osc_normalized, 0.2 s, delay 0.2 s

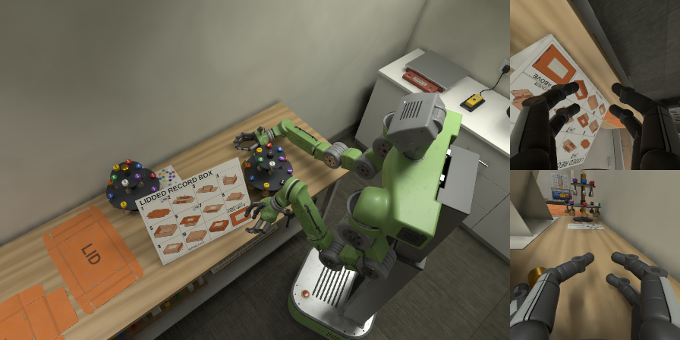R 716 -149 39, 61 77 -20, 79 -60 10, 24, tips 18 -8 147, 18 31 147, -18 25 146, -18 -103 128. L 439 237 141, 47 31 -83, -55 84 0, 46, tips 19 31 147, 18 -31 146, -18 -31 147, -18 31 146. Base. Camera 155 835 1324, 26 -55 -79, -88 -47 4

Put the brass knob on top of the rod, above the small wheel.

[0.065, -0.054, -0.005, -0.006, 0.021, -0.039, 0.63, 0.000, 0.000, 0.000, 0.000, 0.000, 0.000, 0.000, 0.000, 0.000, 0.000, 0.000, 0.000, 0.000, 0.000, 0.000, 0.000, 0.000, 0.000, 0.27, 0.000, 0.000, 0.000, 0.000, 0.000, 0.000, 0.000, 0.000, 0.000, 0.000, 0.000, 0.000, 0.000, 0.000, 0.000]
